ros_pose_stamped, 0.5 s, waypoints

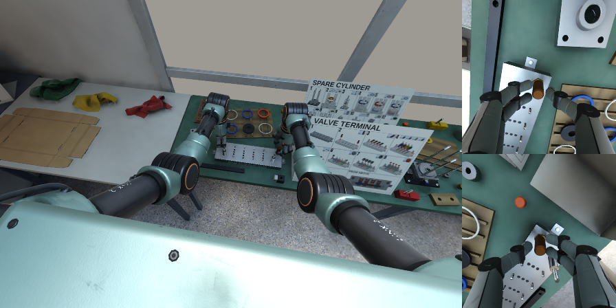R 603 -131 67, 0 0 -100, -79 -61 0, 20, tips 0 -19 145, 12 18 147, -12 18 147. L 600 138 69, 0 0 -100, 97 25 0, 20, tips 0 19 145, 12 -18 146, -12 -18 147. Base. Camera 122 11 788, 50 8 -86, 17 -99 0
right_pose: {position: {x: 0.6028, y: -0.1309, z: 0.0667}, orientation: {x: -0.897, y: 0.443, z: 0.000, w: 0.002}}
right_gripper: {position: 0.0202}
right_thumb: {thumb_x: 0.0000, thumb_y: -0.0190, thumb_z: 0.1452}
right_index: {index_x: 0.0115, index_y: 0.0184, index_z: 0.1467}
right_middle: {middle_x: -0.0115, middle_y: 0.0181, middle_z: 0.1467}
left_pose: {position: {x: 0.5996, y: 0.1384, z: 0.0686}, orientation: {x: -0.613, y: -0.790, z: -0.001, w: 0.000}}
left_gripper: {position: 0.0203}
left_thumb: {thumb_x: 0.0000, thumb_y: 0.0193, thumb_z: 0.1452}
left_index: {index_x: 0.0115, index_y: -0.0180, index_z: 0.1461}
left_middle: {middle_x: -0.0115, middle_y: -0.0182, middle_z: 0.1466}
base: {forward: 0.0000, left: 0.0000, turn_left: 0.000}

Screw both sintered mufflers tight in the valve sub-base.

right_pose: {position: {x: 0.6005, y: -0.1296, z: 0.0668}, orientation: {x: -0.997, y: -0.075, z: 0.002, w: 0.001}}
right_gripper: {position: 0.0204}
right_thumb: {thumb_x: 0.0000, thumb_y: -0.0184, thumb_z: 0.1451}
right_index: {index_x: 0.0115, index_y: 0.0186, index_z: 0.1467}
right_middle: {middle_x: -0.0115, middle_y: 0.0179, middle_z: 0.1468}
left_pose: {position: {x: 0.5982, y: 0.1395, z: 0.0689}, orientation: {x: -0.125, y: -0.992, z: -0.001, w: 0.001}}
left_gripper: {position: 0.0201}
left_thumb: {thumb_x: 0.0000, thumb_y: 0.0187, thumb_z: 0.1450}
left_index: {index_x: 0.0115, index_y: -0.0182, index_z: 0.1461}
left_middle: {middle_x: -0.0115, middle_y: -0.0179, middle_z: 0.1462}
base: {forward: 0.0000, left: -0.0002, turn_left: 0.000}
